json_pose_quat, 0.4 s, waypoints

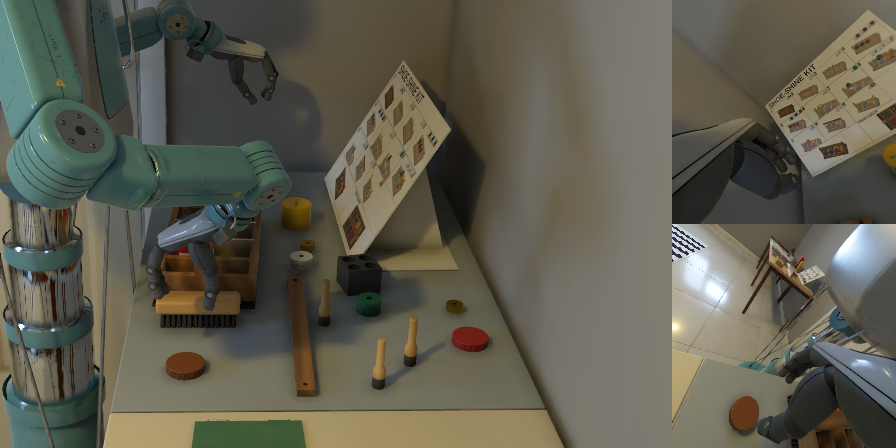R 245 -274 124, 0 0 -100, -87 49 0, 62, tips 15 8 124, 23 85 126, 7 85 126. L 352 367 214, 28 9 -95, -91 -28 -30, 12, tips 15 -33 125, 24 -61 126, 6 -60 125. Base. Camera 325 -1510 800, 9 91 -41, 100 -8 5
{"right": {"position": [0.245, -0.274, 0.124], "rotation": [0.001, -0.503, 0.864, 0.000], "gripper": 0.062, "thumb": [0.015, 0.008, 0.124], "index": [0.023, 0.085, 0.126], "middle": [0.007, 0.085, 0.126]}, "left": {"position": [0.352, 0.367, 0.214], "rotation": [0.123, -0.795, 0.587, -0.088], "gripper": 0.012, "thumb": [0.015, -0.033, 0.125], "index": [0.024, -0.061, 0.126], "middle": [0.006, -0.060, 0.125]}, "base": [0.000, 0.000, 0.000]}

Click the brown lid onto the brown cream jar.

{"right": {"position": [0.245, -0.273, 0.015], "rotation": [-0.002, -0.504, 0.864, -0.002], "thumb": [0.015, 0.009, 0.124], "middle": [0.007, 0.085, 0.125]}, "left": {"gripper": 0.013, "thumb": [0.014, -0.033, 0.125], "index": [0.024, -0.060, 0.126]}}
